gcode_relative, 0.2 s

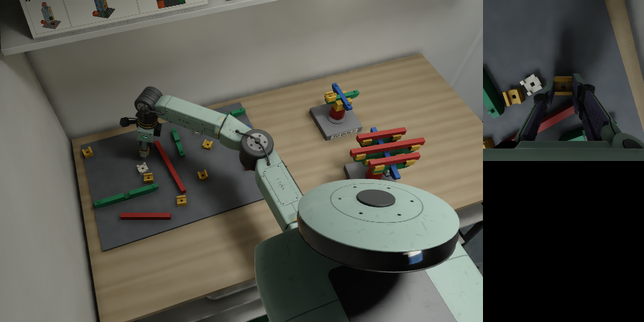R 865 326 54, 8 21 -97, 93 -37 0, 29. Base. Camera -95 323 1250, 54 -20 -81, -33 -94 1

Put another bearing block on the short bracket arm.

G91 G1 X-3.0 Y-26.9 Z26.7 A0.0 B-0.1 C-2.7 S0.1
